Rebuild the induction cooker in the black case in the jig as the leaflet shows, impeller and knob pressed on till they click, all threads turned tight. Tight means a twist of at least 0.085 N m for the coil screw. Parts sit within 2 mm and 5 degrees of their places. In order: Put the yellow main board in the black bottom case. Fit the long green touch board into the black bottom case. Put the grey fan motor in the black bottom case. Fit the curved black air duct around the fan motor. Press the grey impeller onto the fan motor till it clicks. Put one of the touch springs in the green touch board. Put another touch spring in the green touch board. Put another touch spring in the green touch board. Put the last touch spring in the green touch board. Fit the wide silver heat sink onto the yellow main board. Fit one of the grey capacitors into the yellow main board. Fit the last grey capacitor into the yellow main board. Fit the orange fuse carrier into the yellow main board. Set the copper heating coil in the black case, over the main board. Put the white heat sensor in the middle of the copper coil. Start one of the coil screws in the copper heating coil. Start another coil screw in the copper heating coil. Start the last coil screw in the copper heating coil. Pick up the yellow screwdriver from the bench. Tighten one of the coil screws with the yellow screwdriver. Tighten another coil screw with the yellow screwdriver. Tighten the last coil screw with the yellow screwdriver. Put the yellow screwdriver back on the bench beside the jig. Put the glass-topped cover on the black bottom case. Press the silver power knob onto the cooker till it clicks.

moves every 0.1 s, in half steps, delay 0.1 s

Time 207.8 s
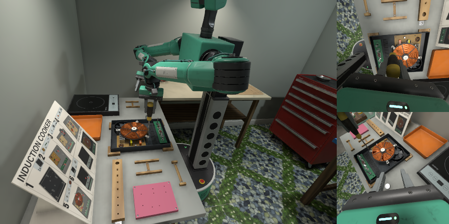C530 R466620505481571432403498526045e450587631 L489617443499600501402499522029e550539376

L501504501500618500500
L501504501500618500500e497500500
L501502501501620501500
L503502503501620501500e497502500
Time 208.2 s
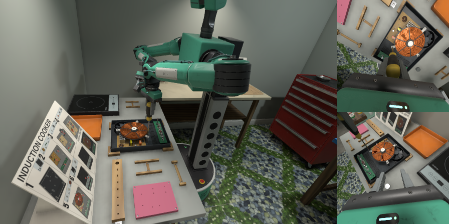C530 R466620505481571432403498526045e450587631 L489617443501600501456499590029e550539376

L503502503501618501500
L501502501501618501500e496502501
L501502501501620501500
L501502501501620501500e494502503
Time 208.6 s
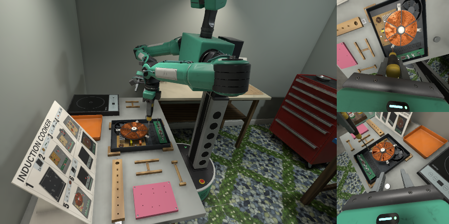C530 R466620505481571432403498526045e450587631 L489617443502600501543498590029e549539376

L501502501501618501500
L500502503501620501500e496498501
L501502504501618501500
L501502504501618501500e496500501
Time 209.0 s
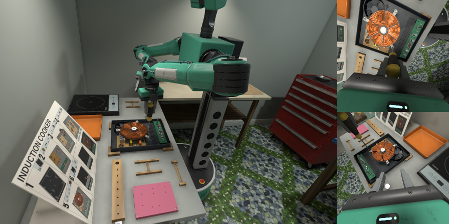C530 R466620505481571432403498526045e450587631 L489617443502600500598498522029e549539376

L501502504501618501500
L500502503503620500500
L500502503503620500500e496504501
L503502503501618501500
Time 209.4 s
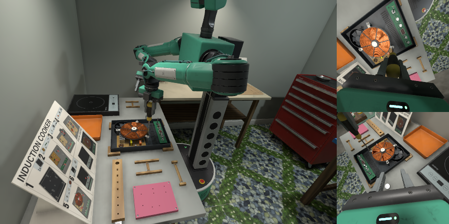C530 R466620505481571432403498526045e450587631 L489617443502600499578498438029e548539377

L504502504501620501500e499500501
L501502504500620500500
L501502504501618499500e496500501
L503502503501610499500
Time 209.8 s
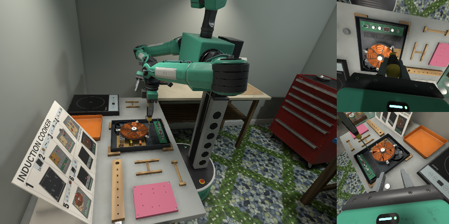C530 R466620505481571432403498526045e450587631 L489618443500600499500499400029e548539377

L503502503501568501500
hold
L503502503500504500500
hold
